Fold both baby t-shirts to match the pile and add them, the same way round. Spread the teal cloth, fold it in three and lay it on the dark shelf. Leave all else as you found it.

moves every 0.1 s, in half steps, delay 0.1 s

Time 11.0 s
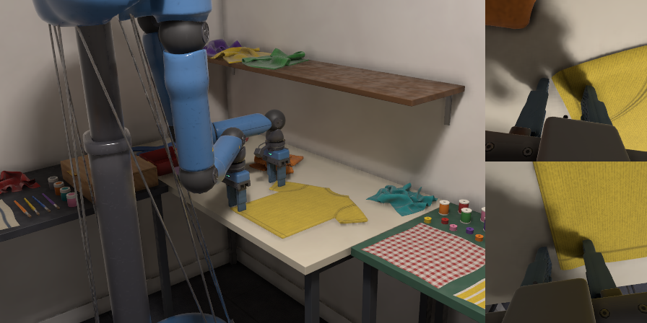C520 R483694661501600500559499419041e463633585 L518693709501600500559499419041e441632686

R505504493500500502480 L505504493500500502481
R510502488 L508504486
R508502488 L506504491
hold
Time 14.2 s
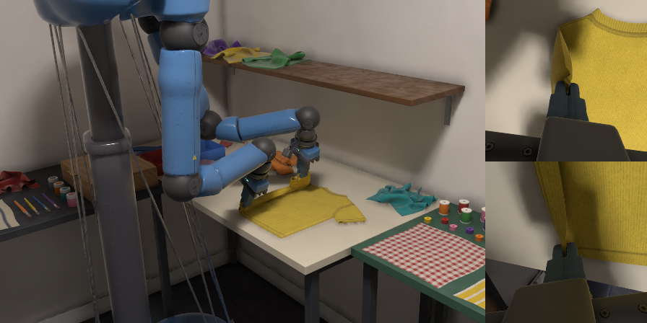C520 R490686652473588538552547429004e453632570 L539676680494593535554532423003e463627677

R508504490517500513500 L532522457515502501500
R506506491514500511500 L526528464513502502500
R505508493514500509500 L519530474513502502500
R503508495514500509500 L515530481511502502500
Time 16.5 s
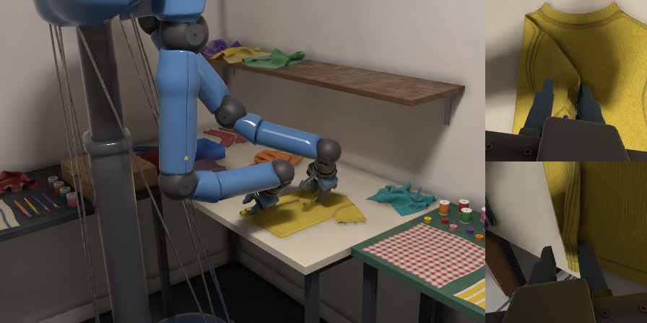C520 R493687648458571557542571443030e451632573 L549688667493584554551550430030e482614663

L500500500
hold
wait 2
R502500498495500497510 L502500498498500498512
R503500495493500493500 L503502495493500497500
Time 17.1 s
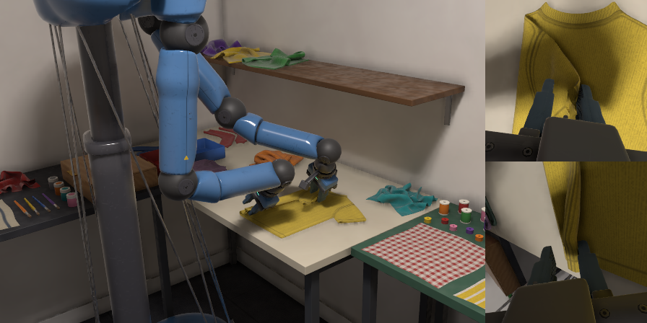C520 R493687648459571557542570443030e451632573 L549688667493584554551549430030e482614662

R505502493488500490500 L507504493487500494500
R506504491481500487500 L512504489482498491500
R508504488477500484500 L513504485479498488500
R509504486476500482500 L515504483477498486500
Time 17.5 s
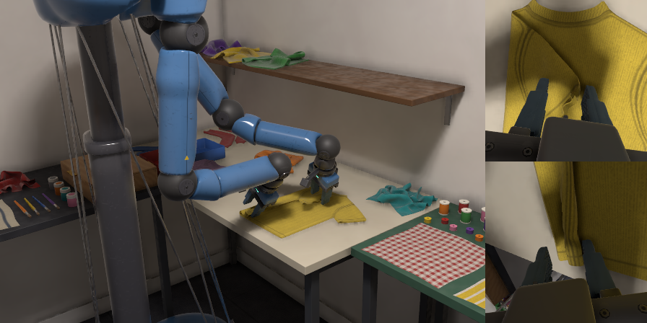C520 R494688647464579550546562436040e451632572 L551688665496589546554541426042e480616664

R511502484476500482500 L517504482477498488500
R513504483478500482500 L519502482478498490500
R515506481479498484500 L519500480480496490500
R518506478481494485500 L520500478482492489500
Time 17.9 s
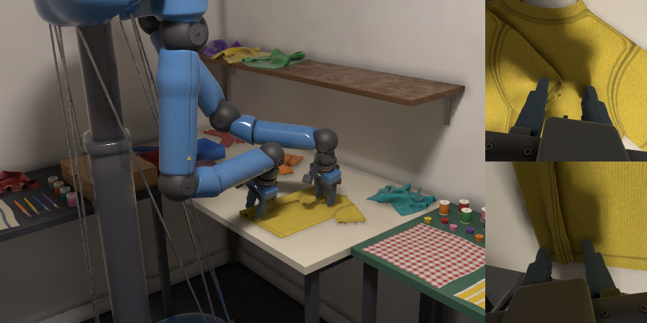C520 R497689643476591534554542427040e451632571 L554689661504595530558522421042e477618667

R522504475482492483500 L520502478482490489500
R523502473480492483500 L521498482482490491500
R532492475480490483500 L522488488487488494500
R541478482482484483500 L526474495489486496500
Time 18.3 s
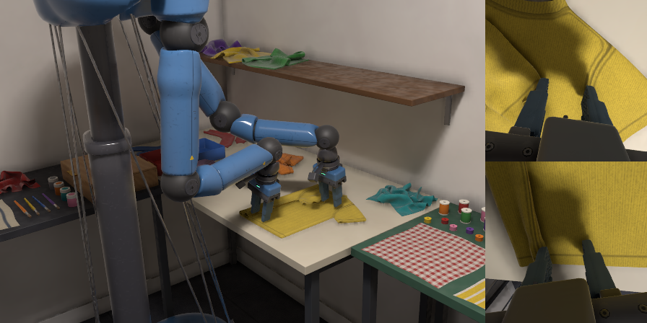C520 R501690638486597519561524425040e452632571 L559689656509598517564507424042e478618669

R548466487483482485500 L529462503489486496500
R551460490483482485500 L530456506491486496500
R544464496486486489500 L522460506493490497500
R530474498490492492500 L515470505496494499500
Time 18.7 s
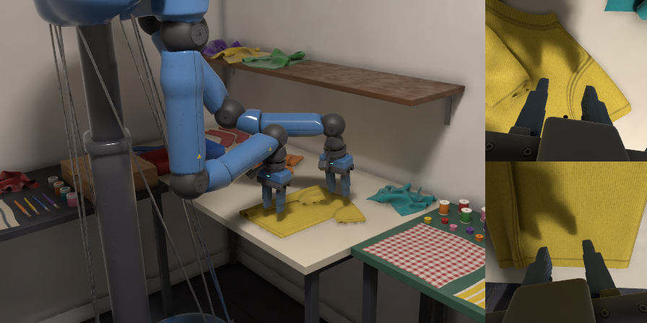C520 R513682634497600504574504432040e457633576 L566681657511599510573498432042e481616670

R516486497495496495500 L509484502
L502494500
L498500500500500500500
L498500500
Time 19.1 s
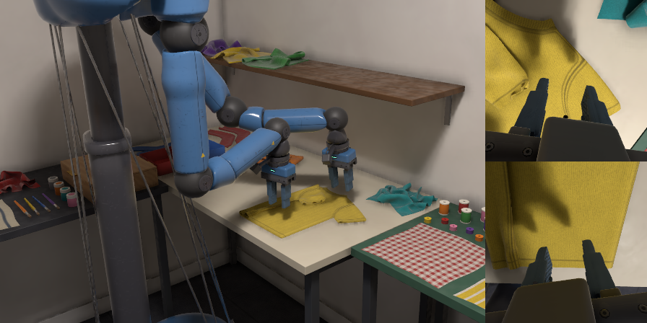C520 R516680634500600500576500435040e460633578 L567677657511599508574497433042e483615670

B500500499
B500500489
B500500472
B500500456
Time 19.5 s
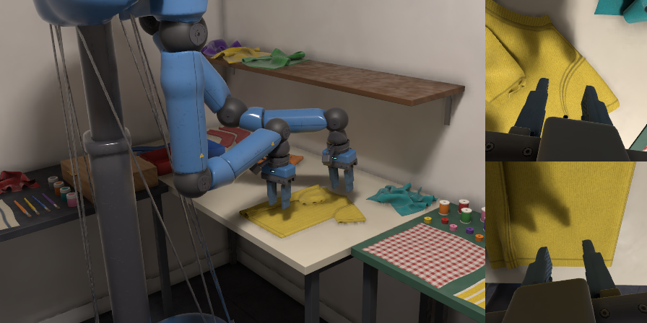C520 R516680632500600500574500433040e459633578 L568678654512599508572497431042e483615670

B500500447
B500500445
B500500452
B500500466
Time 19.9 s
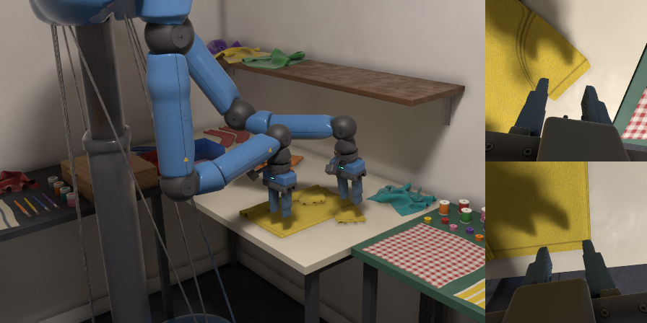C520 R516680617500600500562500422040e452633573 L571678630513599506560497420042e489615660

B500500485
hold
hold
hold
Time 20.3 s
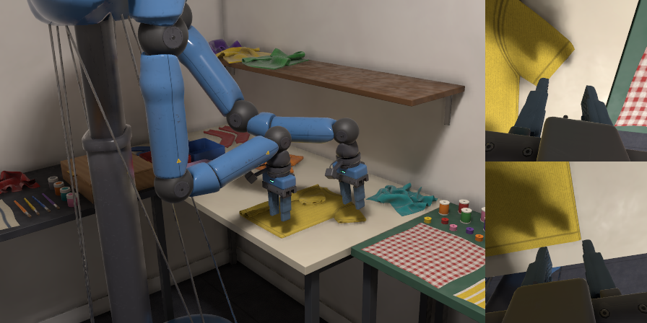C520 R516680613500600500559500419040e448633572 L571678624513599506557497418042e491615656

hold
hold
R500504500 L500502500
R500514500e500516500 L500514500e500516500
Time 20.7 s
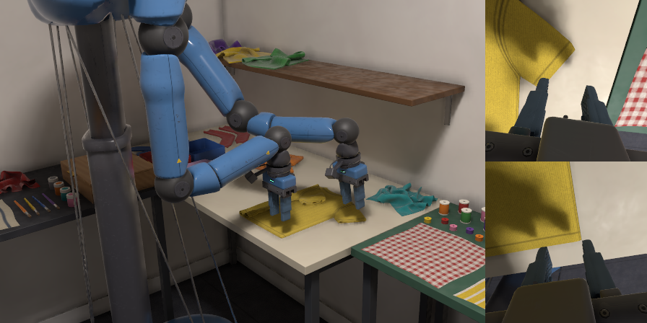C520 R516680613500600500559500419040e448633572 L571678624513599505557497418042e491615657

R500528500e500532500 L500528500e500532500
R500532500e500536500 L500534500e500536500
R500524500e500526500 L500524500e500526500
hold
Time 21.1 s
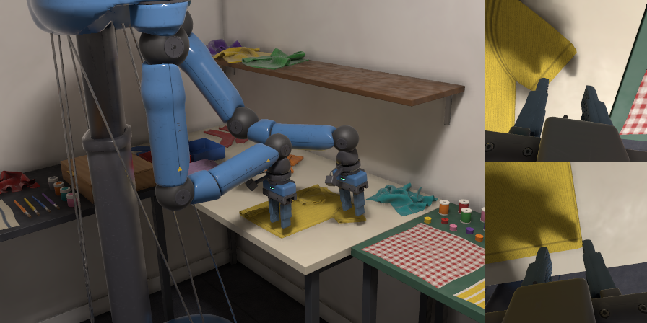C520 R516686613500600500559500419040e448639572 L571684625513599505557497418042e491621657

hold
hold
hold
hold
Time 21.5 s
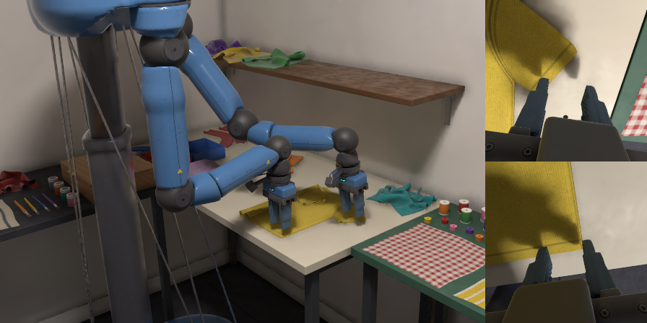C520 R516686613500600500559500419040e448640572 L570684625513599505557497418042e491622657

R504504497 L505506507499500504500
R509508496 L511512514498498509500
R515512495 L516518519494498511500
R517514493 L519524523492498514500
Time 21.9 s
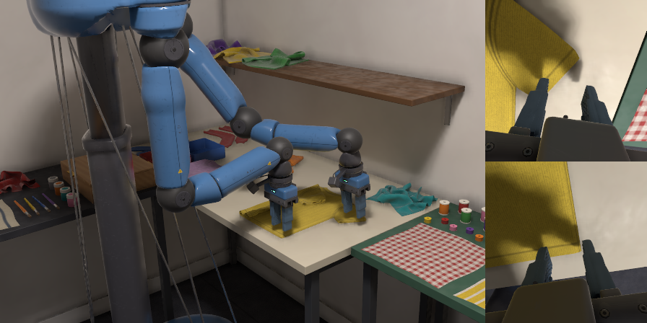C520 R517687613500600500559500419040e449640572 L572686626510599505558498418042e494620657

R515516493 L516524521494498513500
R511516496 L511520516496498509500
R506514497500498500500 L506514509
R502510500 L500512502
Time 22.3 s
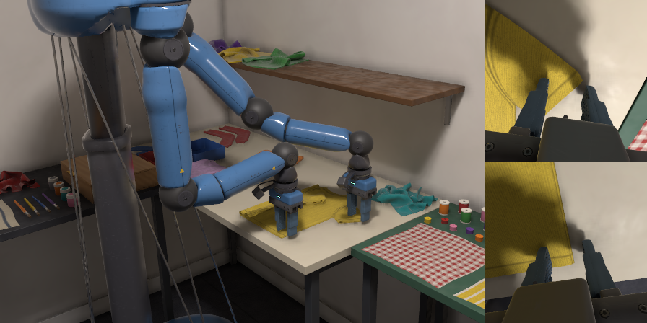C520 R520691611500600500559500419040e450640573 L575691631500600500559500419042e502614658

R500510500 L500510500500500500500
R498510500 L500510500
R498508500
R500504500 L500504500
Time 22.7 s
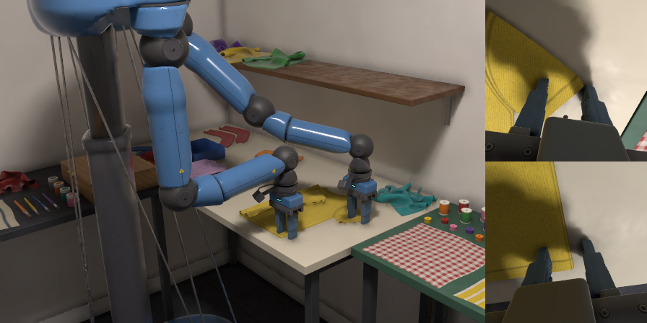C520 R520693611500600500559500420040e450640573 L576693631500600500559500419042e504612658

R500504500 L500506500
hold
hold
R495504507500500500481 L493506507500500500480
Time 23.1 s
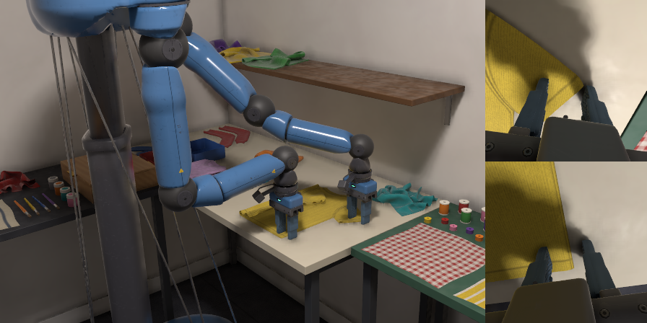C520 R520694611500600500559500420039e450640573 L576693631500600500559500419042e504612657

R490504512 L489506514
R490504510 L490506512
hold
hold
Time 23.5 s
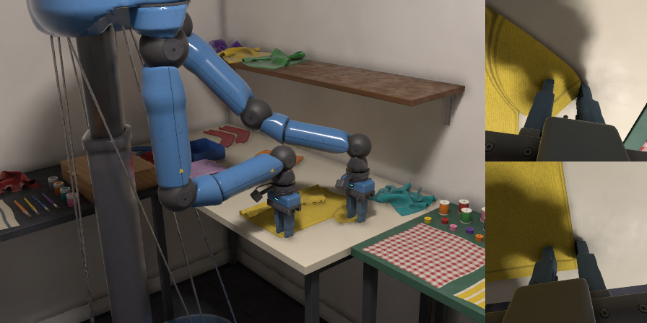C520 R518694613500600501559501420021e450640573 L574693633500600501559501419023e502615659

L500506500498500500497
R502504498
R502504498498500500497 L498506500500500500500
R502504498498500500496
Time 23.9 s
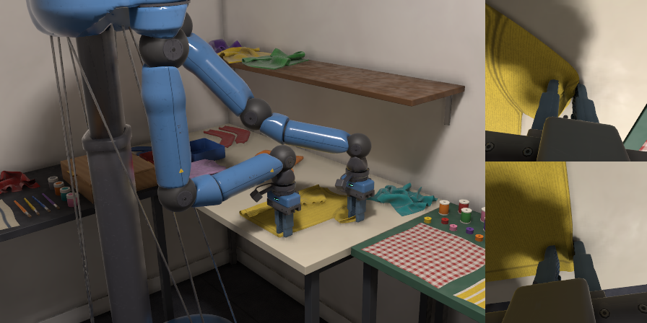C520 R518694613500600501559501420021e450640573 L574693633500600500559500419020e502615659

hold
R500504498500500500503
R500504500500500500491 L498506500500500500490
R497504505498502500491 L495504507500500500490
R493504507498500500491 L490504512500500500490
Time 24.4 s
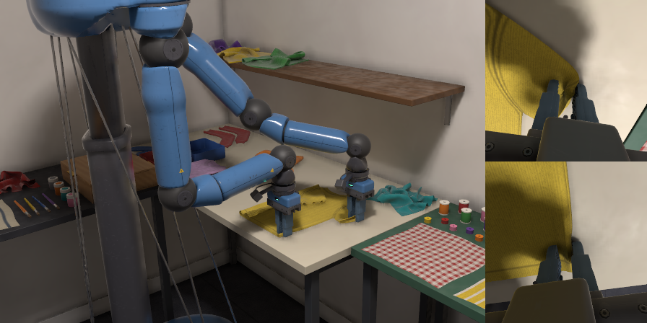C520 R518694613500600501559500420017e450640573 L574693633500600500559500419019e501615659

R493504507
R496504503500500500495 L497504505498500500495
L498504502500500500495
L498504500
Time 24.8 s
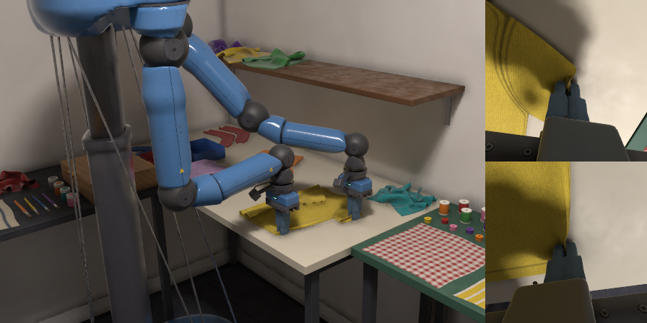C520 R518693615500600500559500420003e450640573 L573693634500600500559500419004e500617660

hold
hold
R500500500498500498500 L498498502498500498490
R500498500496500499500 L498490502495500497500
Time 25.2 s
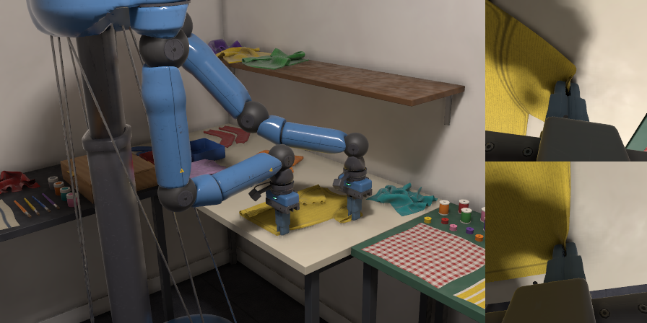C520 R518693615500600500559500420003e450640573 L573693634501600500559500419003e499617660

R498496500493500497500 L497478505493500495500
R498492502493502495500 L493472507493498493500
R497488505491502496500 L490468512492498491500
R495486505491500496500 L487466517492498489500
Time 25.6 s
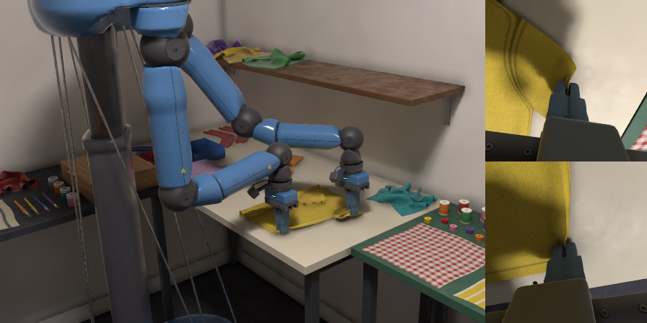C520 R517692615503600495559495419003e450640573 L572688636505600495560493420003e494622663

R493486507489500496500 L481464526489500488500
R492486510489500496500 L474464534489500488500
R491486514489500494500 L469466541488498488500
R489488516489502494500 L466468547487498486500
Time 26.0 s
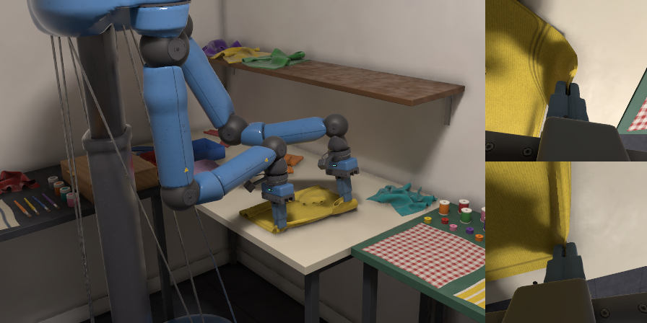C520 R516689617506599487558486420003e451640574 L567680642515598487559481421003e483630669

R487490517487502494500 L461474552487498486500
R485490517487500494500 L456480557487498486500
R485492519487500494500 L457488559487500486500
R487496519487502494500 L458498557487500486500
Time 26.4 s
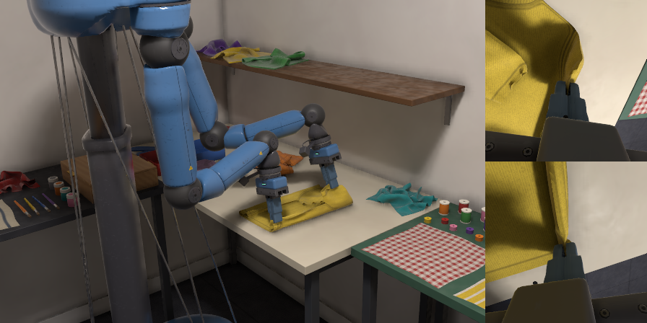C520 R513687620510597478557477421003e453640576 L559675653524595479557468424003e468636677

R487500517487502494500 L459506553489498486500
R487502515489500494500 L463512550489498486500
R488504512489500494500 L470518543487498486500
R492504512489500496500 L474524536489498488500
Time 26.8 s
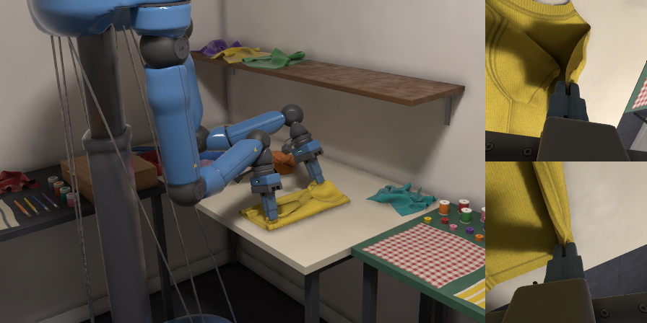C520 R510687625515593468555465424003e455640579 L550676666535588469553454429003e452639681

R494506509489500496500 L479528527489498488500
R495508505491500496500 L485528519490498490500
R497508505491502496500 L491526514492500491500
R498508502493502497500 L494526509494500491500
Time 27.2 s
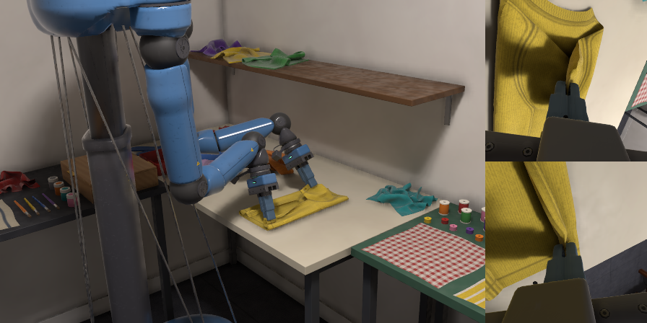C520 R509688626518590460553457427003e456639582 L546682671543582462550444434003e442640680

R498506502493500497500 L497522505495498493500
R500504500 L498516502495498495500
R500504500498500498500 L498508500497500496500
hold
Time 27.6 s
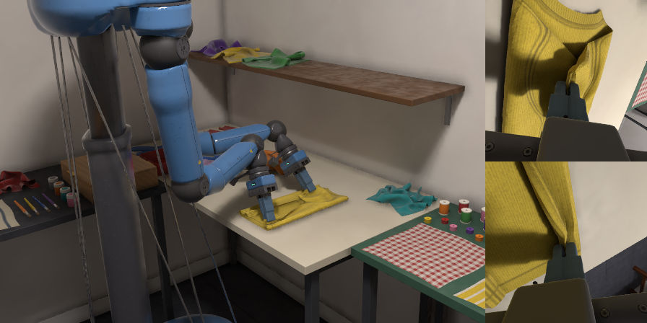C520 R509690627519588457552453429003e457639584 L545687673547578460547439437003e439640680

hold
L500500500
R500498498500500500533 L500500500500500500533
R500496500 L498496502
R498494502502500502500 L498492502
R496492503504498501500 L497492505
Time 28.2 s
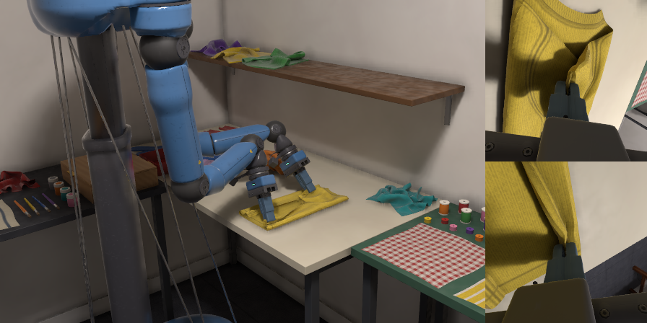C520 R509690627519588456552453429003e457639584 L545687673547578459547439436003e439640680

R496492503506498501500 L495492507
R495496505509500504500 L494496509503500504500
R494500509511500506500 L492502510507500507500
R492504512514500508500 L490504512512500510500
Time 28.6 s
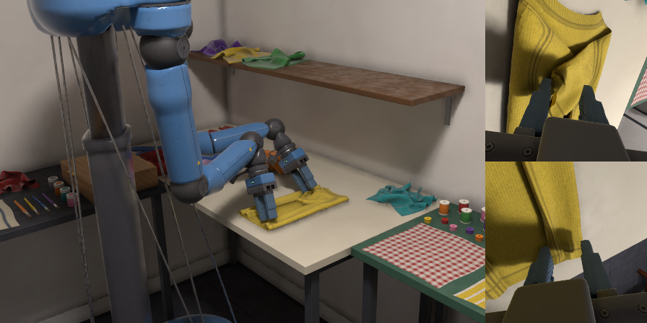C520 R508688628519590460553457427036e456639582 L544685674547578460547439436036e438640680

R489506514516500511500 L487504517516500511500
R487506519516498511500 L485502519519500513500
R485506519516498511500 L485502519517500513500
R484504521518500511500 L482502524514500509500
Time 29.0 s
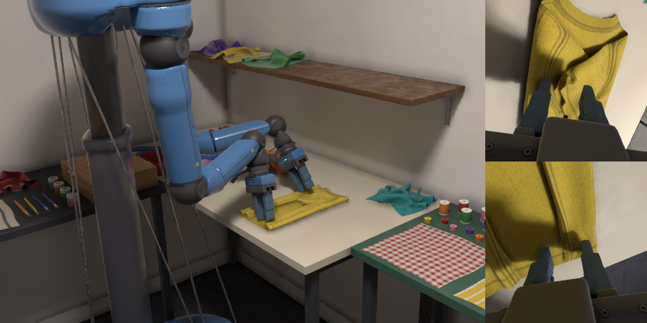C520 R506689631512595471556469423036e455639581 L541686677541586468551450431036e439640680

R482502524518500509500 L477502529512500508500
R484500521518500509500 L473502530510500508500
R487498517520498508500 L473500528512502508500
R493494507515488505500 L472494522511510506500
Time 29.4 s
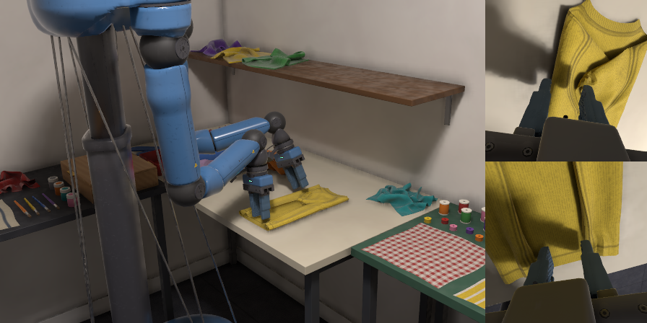C520 R502690636504599486558486420036e454640579 L536687684534592478555462426036e439640680

R499490496509480502500 L470490514511518504500
R502482491506476501500 L467482506511522504500
R504474489506474501500 L464476503513526504500
R505472485506474501500 L461472499515528503500
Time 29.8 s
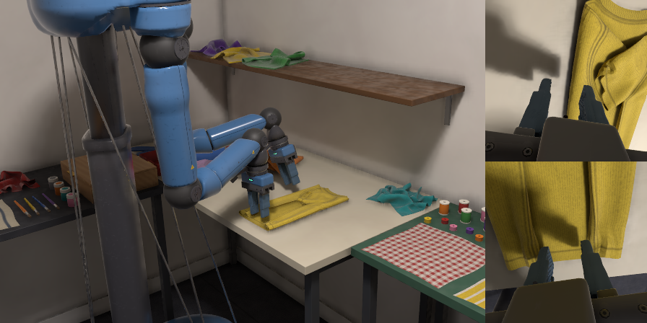C520 R501688636503600495569494428036e452640576 L529684687528594483547471417036e436640679

R507474482506474499500 L460474493515530503500
R505480485506474499500 L466480490513528504500
R504486487504472501500 L469486488513528504500
R506492489504472499500 L475494485511528502500
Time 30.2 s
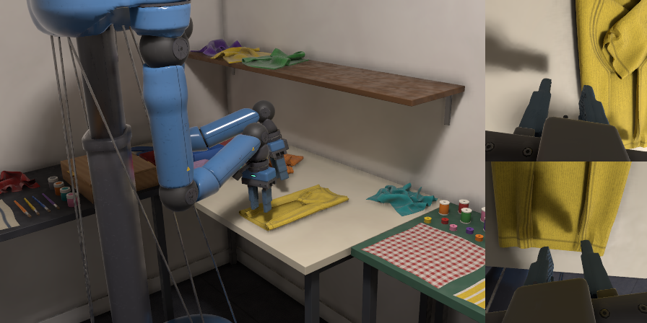C520 R503682633504600501582497443036e450640573 L521679686523597488527481406036e431639678

R506496491502472498500 L476498482509528502500
R504498491500470498500 L476500480508530500500
R504498491502468498500 L478500480508532498500
R504500489502466498500 L475500478508534500500
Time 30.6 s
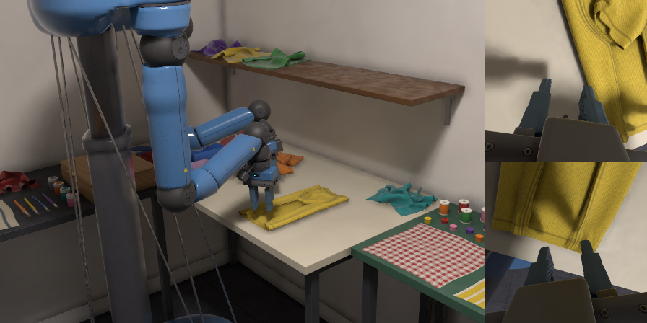C520 R504681630504600503593498463036e449640571 L515678682519598491505489401036e427638679

R504500489502466498500 L475498476508534500500
R506498491501466496500 L475500476508534498500
R506498491501464496500 L473500477508536500500
R504498491502464498500 L475500476508536500500
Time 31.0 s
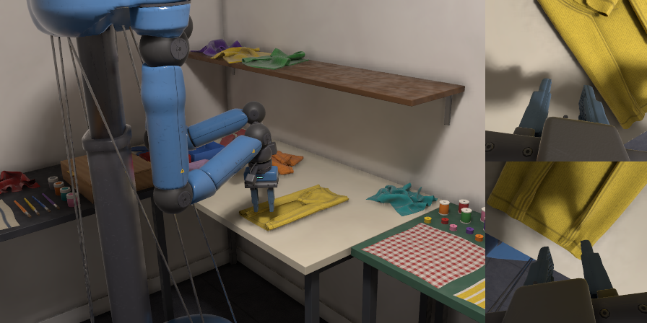C520 R505681628505600506599496489036e447640570 L510678677518598492479496402036e421637680

R504500491502464498500 L475500476508534500500
R504500491501466496500 L475500476506532499500
R504498491501466496500 L475500476506532499500
R504498491500468498500 L477500478508532500500
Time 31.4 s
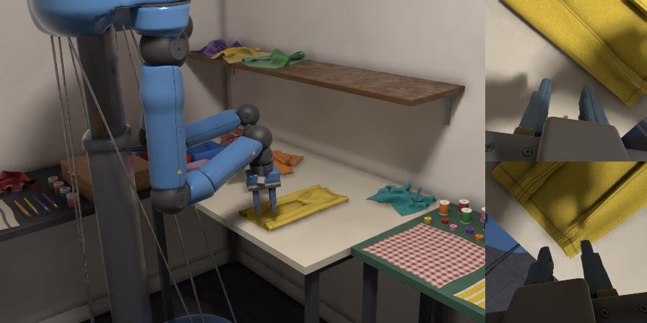C520 R506681626505600508598493517036e445640568 L504678672516599494454502411036e417636683

R504500491500470498500 L480500479508530500500
R503500493502472498500 L482500481506526499500
R503500493502474498500 L482498481504524499500
R503500493502476498500 L482498483504524501500
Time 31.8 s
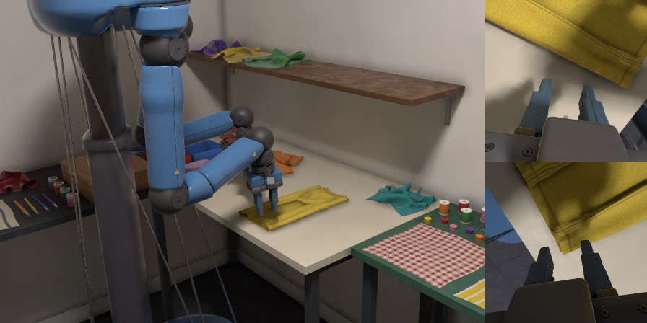C520 R507680624505599510591491540036e444640568 L499678668515599496435507425036e414635687

R503498495500480498500 L485500485504520501500
R501498496500484498500 L489500488504516499500
R502500498500486498500 L492500491504514499500
R502500498500490500500 L495500493502508500500
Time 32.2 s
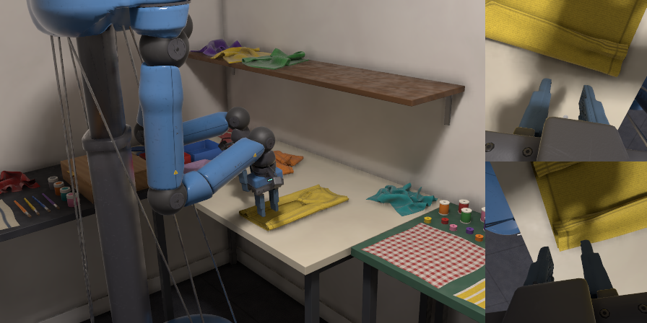C520 R507680623505599511584490554036e444640568 L496678664515599497423510436036e413634690

R502500500502494500500 L495500495500504500500
R500500500
hold
hold
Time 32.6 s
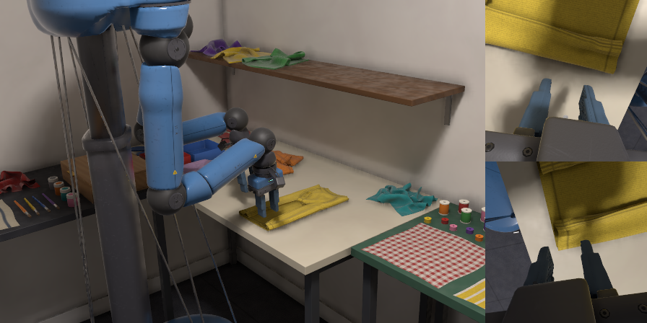C520 R508680623504599512581489558036e444640568 L495678663515599498421510440036e412634692

hold
R500500498 L502500500500502500500 B500500501
R499500496 L502500498 B500500503
R499498496500502500500 L501500496500502500500 B500499506
R499498494500504500500 L503498493500504500500 B500499508
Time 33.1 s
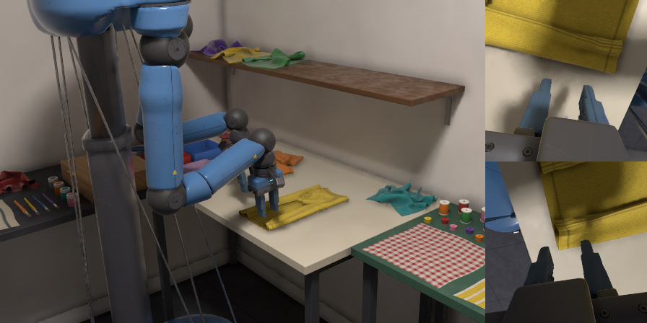C520 R507680623504599512580489559036e443639567 L495678663515599497420510440036e412634691

R498500490500504500500 L505498493500504500500 B501499509
R498500488500504500500 L506500491500504500500 B501499511
R500500488500506500500 L506500491500506500500 B501498513
R499500486498506500500 L506500491500506500500 B501498515
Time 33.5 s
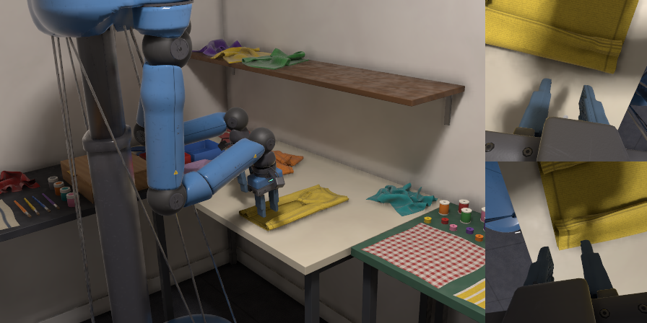C520 R507680623505599512580489558036e444639567 L495678663515599498420510440036e413635691

R497500484498506500500 L506500489500506500500 B501498517
R497500484500508500500 L506500487500508500500 B500498518
R497500484500508500500 L508500486500508500500 B501497519
R495500483500508500500 L509498484500508500500 B501497520
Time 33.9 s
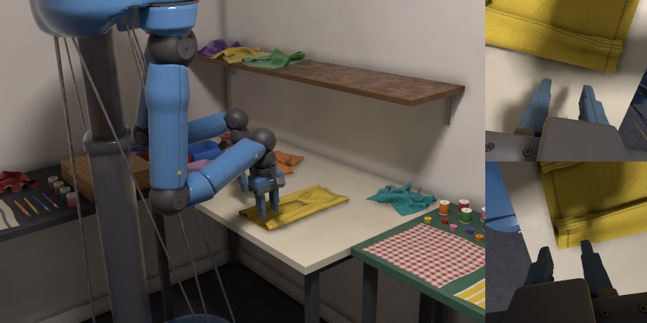C520 R508680623504599512581490558036e445639565 L495678663515599498420510441036e412635689

R496500480500508500500 L509498484500508500500 B501497521
R498500480500510500500 L509500484500508500500 B501498522
R496498480500510500500 L509500484500510500500 B501498523
R494500481500510500500 L509500484500510500500 B501497523
